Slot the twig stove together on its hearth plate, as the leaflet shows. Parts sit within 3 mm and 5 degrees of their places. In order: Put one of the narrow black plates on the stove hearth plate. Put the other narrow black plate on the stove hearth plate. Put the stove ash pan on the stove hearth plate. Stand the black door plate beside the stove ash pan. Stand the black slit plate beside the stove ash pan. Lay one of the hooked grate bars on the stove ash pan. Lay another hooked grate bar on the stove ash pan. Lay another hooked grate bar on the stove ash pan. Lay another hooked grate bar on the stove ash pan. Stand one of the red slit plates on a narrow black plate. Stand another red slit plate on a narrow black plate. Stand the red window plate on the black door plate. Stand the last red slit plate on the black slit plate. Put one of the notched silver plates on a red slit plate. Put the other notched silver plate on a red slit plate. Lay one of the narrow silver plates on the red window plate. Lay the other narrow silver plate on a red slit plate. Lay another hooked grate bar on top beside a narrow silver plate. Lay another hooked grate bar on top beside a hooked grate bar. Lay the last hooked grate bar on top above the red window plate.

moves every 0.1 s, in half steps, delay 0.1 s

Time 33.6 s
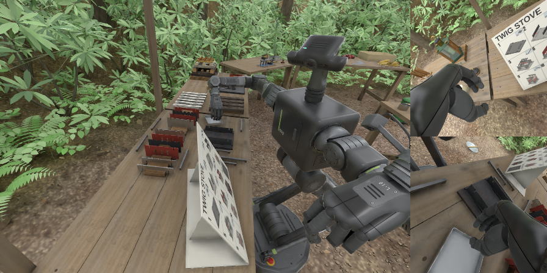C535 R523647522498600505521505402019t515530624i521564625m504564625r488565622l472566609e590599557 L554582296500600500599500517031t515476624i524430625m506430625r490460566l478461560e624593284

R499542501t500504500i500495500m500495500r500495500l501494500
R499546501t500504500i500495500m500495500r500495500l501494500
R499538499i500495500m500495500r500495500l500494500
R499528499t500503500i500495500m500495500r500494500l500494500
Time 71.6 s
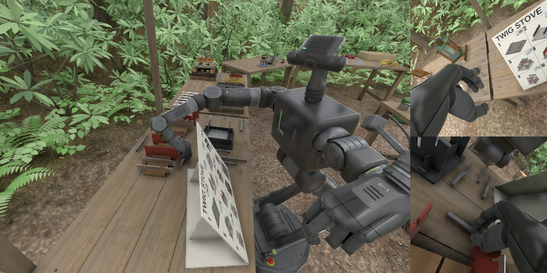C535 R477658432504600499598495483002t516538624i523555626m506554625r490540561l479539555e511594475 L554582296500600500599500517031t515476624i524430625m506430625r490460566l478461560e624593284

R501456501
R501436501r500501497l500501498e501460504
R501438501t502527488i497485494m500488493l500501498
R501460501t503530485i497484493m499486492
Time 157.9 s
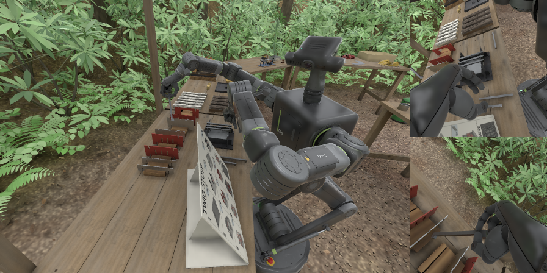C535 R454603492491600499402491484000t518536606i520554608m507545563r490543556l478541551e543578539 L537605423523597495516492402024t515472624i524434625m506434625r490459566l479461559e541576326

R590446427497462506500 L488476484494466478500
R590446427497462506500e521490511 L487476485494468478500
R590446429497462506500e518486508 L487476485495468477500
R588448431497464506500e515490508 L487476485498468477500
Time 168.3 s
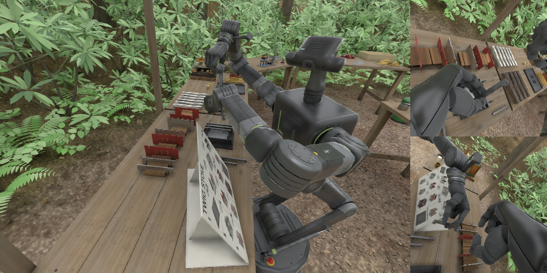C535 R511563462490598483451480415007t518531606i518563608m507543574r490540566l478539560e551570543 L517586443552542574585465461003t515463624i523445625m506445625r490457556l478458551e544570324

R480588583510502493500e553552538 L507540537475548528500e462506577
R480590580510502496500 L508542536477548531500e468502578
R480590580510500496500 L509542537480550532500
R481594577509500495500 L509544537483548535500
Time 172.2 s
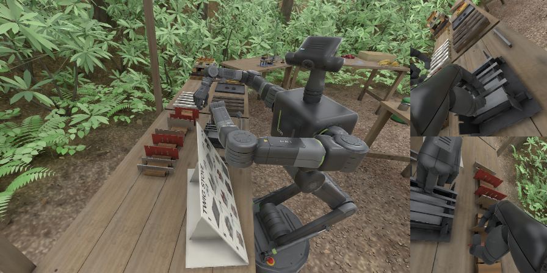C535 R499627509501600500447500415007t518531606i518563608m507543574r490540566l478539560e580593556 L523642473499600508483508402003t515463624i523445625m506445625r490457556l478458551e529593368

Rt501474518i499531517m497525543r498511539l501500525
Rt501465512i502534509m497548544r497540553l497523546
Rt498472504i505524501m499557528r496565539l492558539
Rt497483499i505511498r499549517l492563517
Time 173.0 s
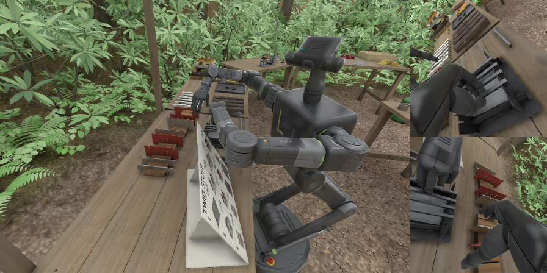C535 R499627509501600500447500415096t515489623i521605624m504606625r488604622l472600605e580593556 L523642473499600508483508402003t515463624i523445625m506445625r490457556l478458551e529593368

hold
hold
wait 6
R484500471500496503500t500506502i500498501m500497501r500498500l500498501 L501500499t502486496i499506498
R465502443500492503500t500513501i500493501m500492500r500492500l500493503 L501502499t501494498i500503499m500503498
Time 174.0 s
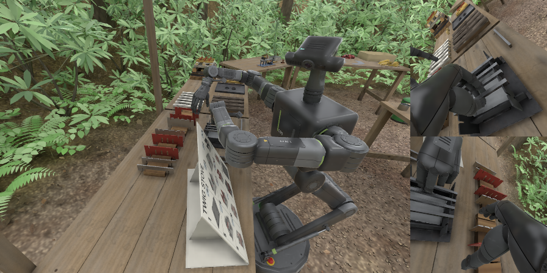C535 R499627509501600500447500415096t515488623i521606624m504606625r487607622l472602603e580593556 L523642473499600508483508402003t515463624i523445625m506445625r490457556l478458551e529593368

R444504411499486501500t500517501i500489501m500487500r500488500l500489505 L501504499t500501500i500499500m500499500
R434504398497484500500t500513500i500487500m500488500r500488500l500488504 Lm500498500
R429506389497482503500t500512500i500489500m500488500r500488500l500487502e393478462 Lt500501500i500498500m500497501
R428506387497482503500t500512500i500489500m500488500r500488500l500489500 L503496497t500502500i500498500m500496501
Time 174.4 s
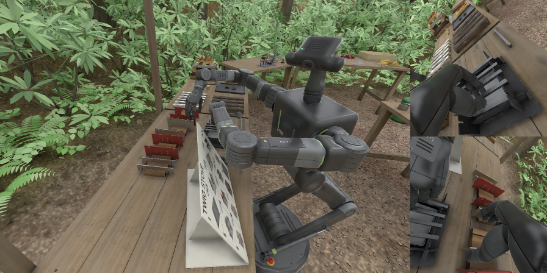C535 R488628492500600499456499410072t515505624i521592625m504593625r487594622l473587610e566590553 L523642473499600508483508402006t515465624i523444625m506445625r490457556l478458551e529593368

R428504387497480503500t500512500i500488500m500488500r500488500 L506468489i500497500m500496501
R429504389497480503500t500510500i500489500m500488500r500488500l499493499 L511436474497500500500m500495501
R429504389496482504500t500509500i500488500m500488500r500488500l500489500 L524416443r500500501e503444449
R431504388497482503500t500509500i500488500m500488500r500488500l500490500 L535416414497500500500i500499500m500498500r500501502l500501501e508440423
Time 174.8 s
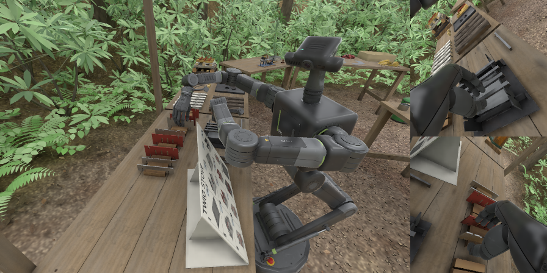C535 R473630471499600497468497405043t515519624i521578625m504578625r487578622l472575609e544587542 L524635470499600507483507402012t514467624i523441625m506440626r490457556l478458551e529590367

R429506386497482503500t500509500i500488500m500489500r500488500l500495500 L545420395496500498500r500502506l501502505
R426506386497482503500t500502500i500498500m500499500r500494500 L545424389r500501504l501503505
R430510393497484503500i500498500m500499500r500498500l500499500e423508391 L546434390497500497500r500503504l501501506
R435510402497484503500t500499500i500499500r500499500e433508388 L543440396497500497500r500502504
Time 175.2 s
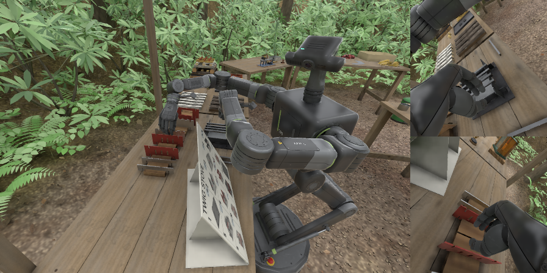C535 R459631449499600495479495402026t515527624i521567626m504568625r487566622l472568609e526587523 L532620450499600506484506402013t515467624i523440625m506439626r490459561l479461555e532580349

R449510420497486503500t500505499i500495499m500497499e452510403 L538456414l500500503
R463508439497490503500t500502500i500498500m500498500 L532470434496502498500
R482508468t500503500i500498500m500499500r500499500 L520486463r500499502l500500501
R494500487t501507499i500496499m500498500
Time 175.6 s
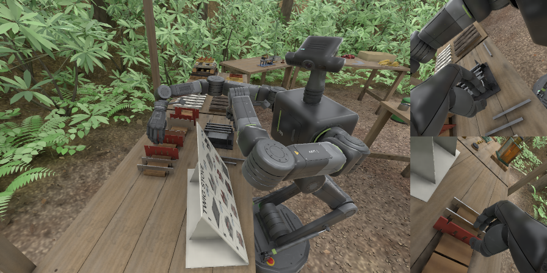C535 R449634434499600493488493401022t515528624i521564625m504566625r487565622l472567609e515589502 L539612434500600504483504402013t515467624i523440625m506439626r490461565l478461559e538576333

Rt500501500i500499500m500499500 L501498499
Ri500501500m500498500
R501498499500500500500
R501498499
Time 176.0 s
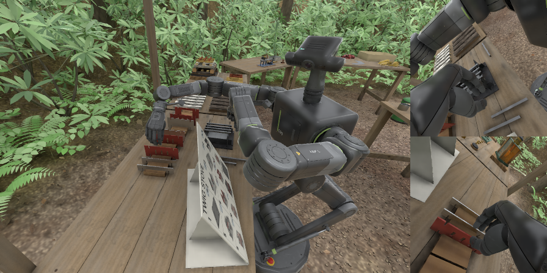C535 R449634434498600493488493401018t515530624i521563625m504565625r487565622l472567609e515589502 L538612434500600504483504402013t515467624i523440625m506439626r490460566l478461559e538576332

hold
hold
hold
R501516499501498499500t500502500i500498500m500498500r500497500l500497500
R503536497t500504500i500496500m500495500r500495500l500495500
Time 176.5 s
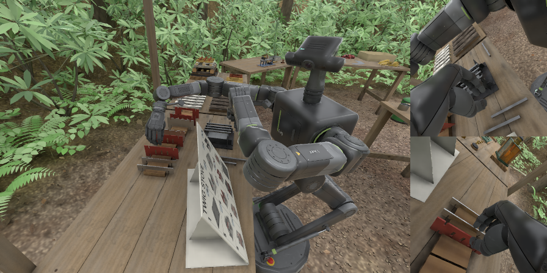C535 R449634434499600493488493401019t515530624i521564625m504564625r487565622l472567609e515589502 L538612434500600504483504402013t515467624i523440625m506439626r490460566l478461559e538576333

R503548497i500496500r500495500l500495500
R501542499t500504500i500495500m500495500r500494500l500495500
R501532499t500503500i500495500m500495500r500494500l500494500
R503522500t500503500i500495500m500495500r500494500l500494500
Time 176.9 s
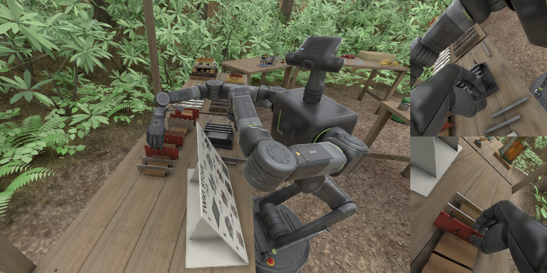C535 R448643434499600493489493401009t515534624i521559625m504558625r487558622l472561609e514593501 L538612434500600504483504402013t515467624i523440625m506439626r490460566l478461559e538576333

R503510500t500504500i500495500m500495500r500494500l500494500
Ri500495500m500495500l501495500
Rt500504500i500495500
Rt500506498i500497499m500499499r500498499l500496500
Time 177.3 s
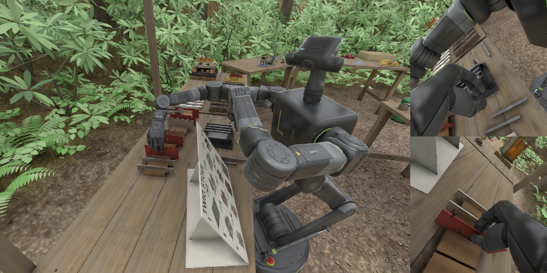C535 R449645434499600493489493401001t515537625i521553626m504552626r487552622l473553609e514595501 L538612434500600504483504402013t515467624i523440625m506439626r490460566l478461559e538576333

Rt502520492i499491495m500496497r501496498
Rt504532483i499485491m500493495r501495498
R501494499t504533482i499484491m501492495r501495498l501498499
R501490499t504533483i499483492m501491496l502496498
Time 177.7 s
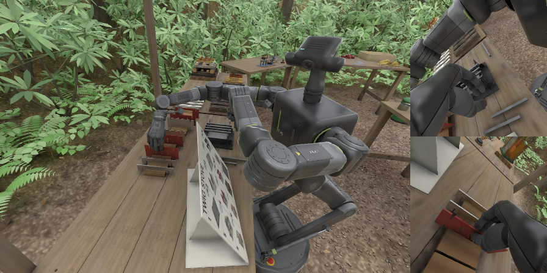C535 R449645434499600494489494401000t516539624i521552624m504552625r487552622l472552610e514595501 L538612434500600504483504402013t515467624i523440625m506439626r490460566l478461559e538576333

R501480499r501494497
R503466497e499480499
R503440497m500491495l502497499e499466499
R503420497
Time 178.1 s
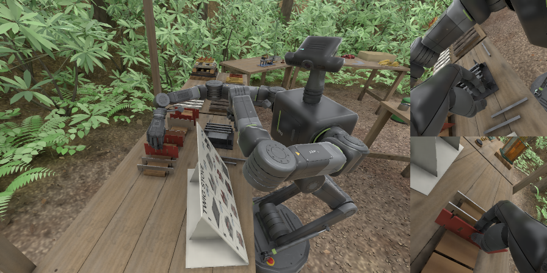C535 R449642434499600494489494401000t515539624i519551625m504551625r487551622l472551609e514594501 L538612434500600504483504402013t515467624i523440625m506439626r490460566l478461559e538576333

R503412497i500481491r501497499l500499500
R501424499i500478490r500500501
R501452499
hold
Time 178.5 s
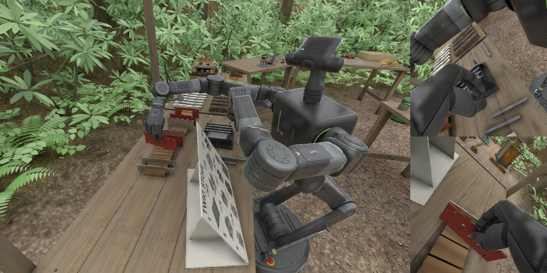C535 R448627434499600493489493401000t517541623i521554626m503551624r488549621l473549609e514586500 L538612434500600504483504402013t515467624i523440625m506439626r490460566l478461559e538576333

R504494499t502530484i499478489r500497499l500499500
hold
R504496499
R519494507
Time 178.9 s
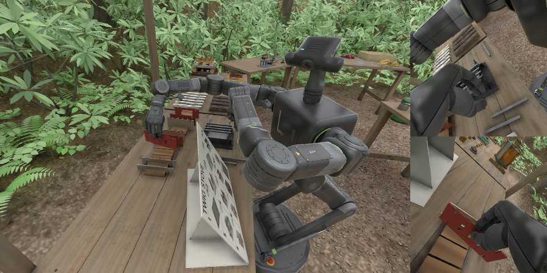C535 R449626434499600493489493401000t517541623i520553626m503550624r488548621l473548609e515586501 L538612434500600504483504402013t515467624i523440625m506439626r490460566l478461559e538576333

R549490521500498500500
R583484538497494500500t501530484e537494588
R609480552496492498500e555492609
R623482558496492498500e567496612
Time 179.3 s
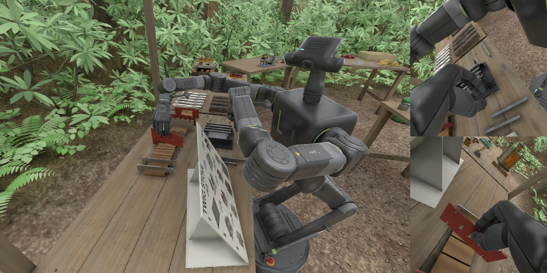C535 R459625439499600493491493401000t517541623i519553626m503550624r488547621l473548609e518585510 L538612434500600504483504402013t515467624i523440625m506439626r490460566l478461559e538576333

R629482559496492498500e575500607 Le501498499
R630482557496492498500e579506596
R630480557496490498500e586508589
R630486560497490497500e594508583
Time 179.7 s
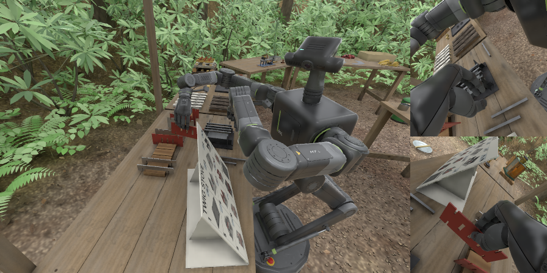C535 R483622450500599490496490401000t517541623i519553626m503550624r488547621l473548609e533585531 L538612434500600504483504402013t515467624i523440625m506439626r490460566l478461559e538576332

R629486559496492498500t500530484r500499500
R626490559494492497500
R623498556496492496500
R601506546497492497500
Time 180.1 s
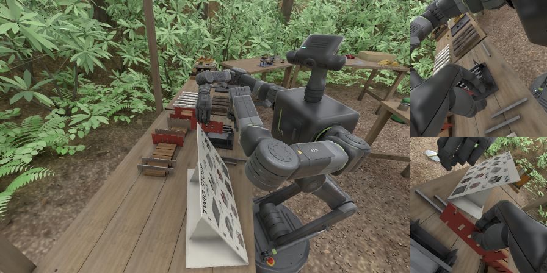C535 R507621462501599487501487401000t516541623i519553626m503551624r487548622l473548609e552587546 L539612434500600504483504402013t515467624i523440625m506439626r490460566l478461559e538576332

R571522530
R539526516
R517516506500498497500
hold
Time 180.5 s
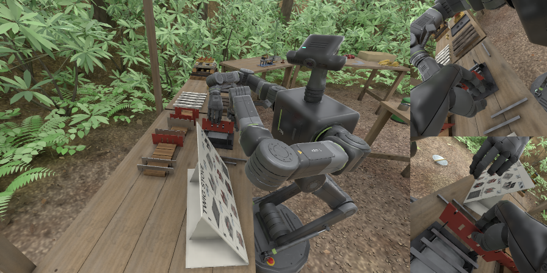C535 R519625468502599486504486401000t516541623i519553626m503551624r487548622l473548609e566590553 L539612434500600504483504402013t515467624i523440625m506439626r490460566l478461559e538576332

hold
R500500497500498500500t499530484i500477488r501498499
R499502496500496500500
R500504497
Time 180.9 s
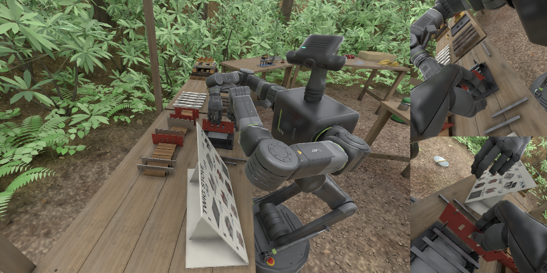C535 R519626468503599486505486401000t516541623i520553626m503551624r488548622l473548609e566590553 L538612434500600504483504402013t515467624i523440625m506439626r490460566l478461559e538576332

R500504497
R501510499
R501516499
R503520500
